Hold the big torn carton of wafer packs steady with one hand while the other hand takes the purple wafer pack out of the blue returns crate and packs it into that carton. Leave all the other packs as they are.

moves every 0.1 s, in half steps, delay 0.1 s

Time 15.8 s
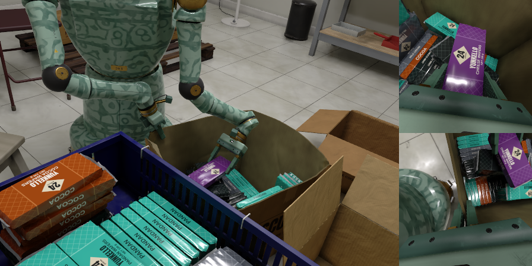C533 R483703550538592510554487417007e401629512 L539723532452571447426500567080e507644548

L500508500
L500508502
L500508502e512496490
L500508500e514496488
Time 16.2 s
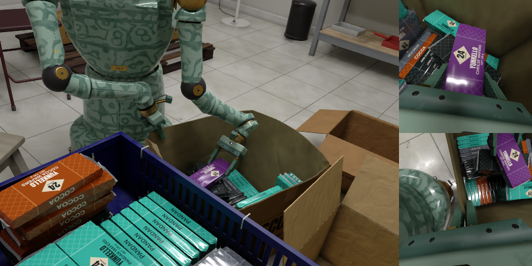C533 R483703550538592510554487417007e401629512 L539725532452570447426501567080e508644548

L500508500
L500508500
R500498500500500500500e500502498 L500496502
Re500500498
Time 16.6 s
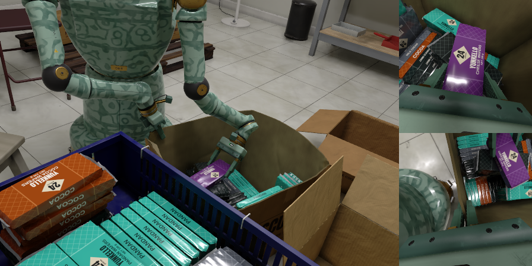C533 R483703550538592510554486417007e401629512 L539727532452570448426500567080e510643546

Re500500500
Re500502500
Re500502500
Re500502500
Re500502500
Re500502500
R500500500500500500500e500502498 L500498500500500500530
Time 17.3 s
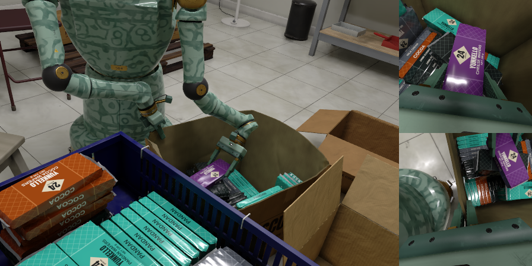C533 R483703550539592510554486417007e401629512 L539726532453571447426501567079e510643546

Re500500498
Re498502500
Re498502502
Re498504500 L500492502
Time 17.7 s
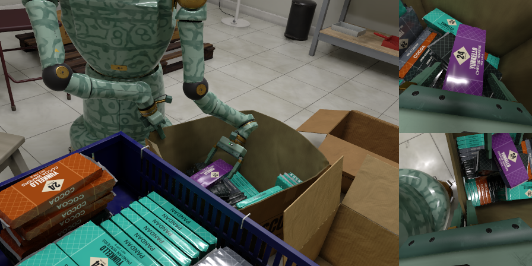C533 R483703550539592510554486417007e401628512 L539726532453571448426500567109e510643546

Re498504502 L500470500
Re498504502 L498460500
Re498504502 L500476500e497496474
Re498504500 Le521488456
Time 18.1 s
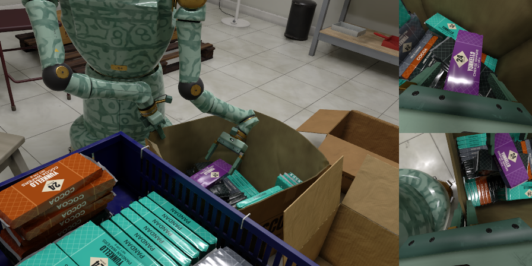C533 R483703550539592510554486417007e401628512 L539720532453571448426500567109e506643546

Re498504500 Le531484455
Re498504502 Le535482455
Re498504502 Le539478457
Re498504502 Le543476461
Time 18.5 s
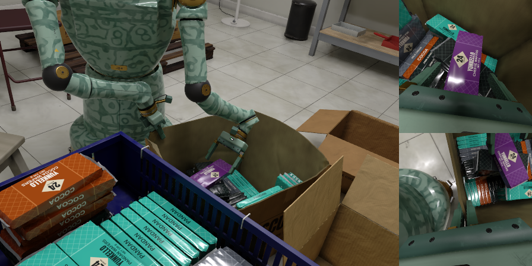C533 R483703550539592510554486417007e401628512 L539720532453571447426501567109e512640536

R500500500500500500540e498504502 L498492500e537476463
R500500500500500500540e498504502 L498460500e499488468
R500498502500500500540e498504502 L498426500e469496467
R498498502500500500524e498504502 L500408498e469490463
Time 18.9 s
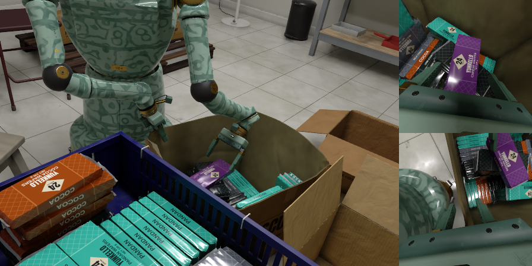C533 R483703549539592510554486417047e401628512 L539714532453571447426501567109e517636528

R500492500e504494492 L502402496e503466444
R500472500e517474472 L504398494e556428417
R498450500e517462460 L500398490498498502500e584400412
R496432492500498502500e511458458 L496400484498496504500e586390426
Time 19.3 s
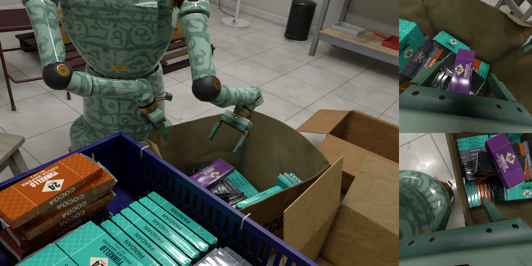C533 R483698549539592510554486417072e403626509 L540692531454572447425502567109e518627515

R494420482500492506500e511450454 L496402482500496504500e567396443
R491422462498484512500 L498410482500496504500e545410459
R489432444496476516500 L498420482498496504500e531424469
R489446440494474516500 L500432482498496502500e523434476
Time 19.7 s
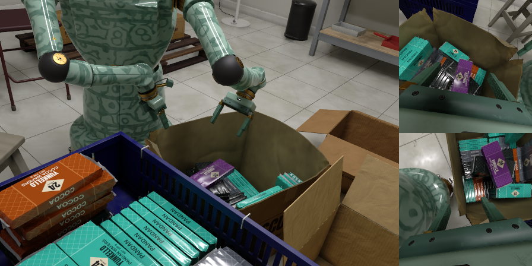C533 R481682543532594512562489422072e405614499 L539672528456571445423501563109e531605501

R487456444494476516500 L502442484e522436480
R489462450496478514500 L502452488500498502500e522440486
R493468458496482512500 L500464492500496502500
R495474466496486508500 L500480496
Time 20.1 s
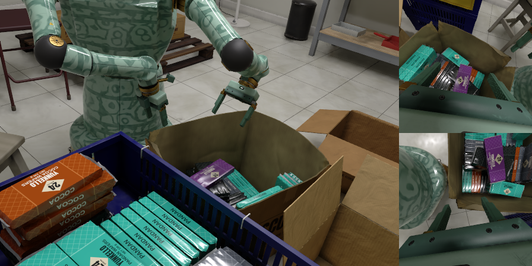C533 R479673531519597513576493435072e407600490 L540660524457571444421501561109e535591497

R495482474496490506500
R496490486
R500496498498498502500
R500498500
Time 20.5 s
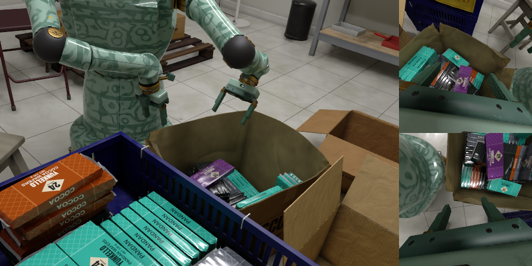C533 R478669527515598511580495440072e409594488 L540659524457571444421500561109e536589496

hold
hold
hold
hold
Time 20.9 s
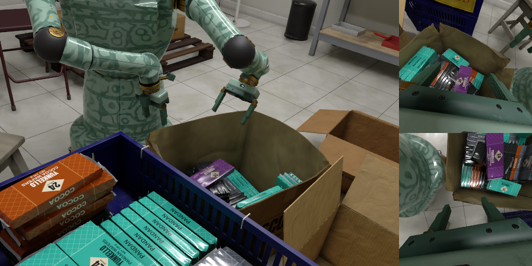C533 R478669527514598511580495440072e409593488 L540659524457571444421500561109e536589496

hold
hold
hold
hold
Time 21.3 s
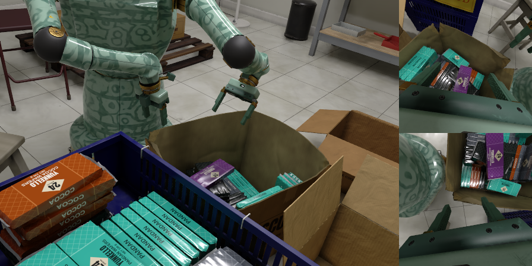C533 R478669527514598511580495440072e409593488 L540659524457571444421500561109e536589496

done
